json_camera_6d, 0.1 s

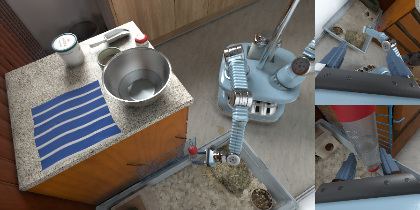R 227 318 1182, -85 14 50, 22 -77 60, 56. L 827 -106 755, -69 63 35, -66 -75 7, 94. Camera 1402, -10 -51 -85
{"right": {"position": [0.227, 0.318, 1.182], "rotation": [-0.471, -0.619, -0.628, 0.220, -0.772, 0.596], "gripper": 0.056}, "left": {"position": [0.827, -0.106, 0.755], "rotation": [-0.304, 0.182, -0.935, -0.656, -0.751, 0.067], "gripper": 0.094}}

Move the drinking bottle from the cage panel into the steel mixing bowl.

{"right": {"position": [0.226, 0.316, 1.185], "rotation": [-0.409, -0.622, -0.667, 0.244, -0.780, 0.577], "gripper": 0.052}, "left": {"position": [0.827, -0.106, 0.755], "rotation": [-0.305, 0.181, -0.935, -0.656, -0.751, 0.068], "gripper": 0.094}}
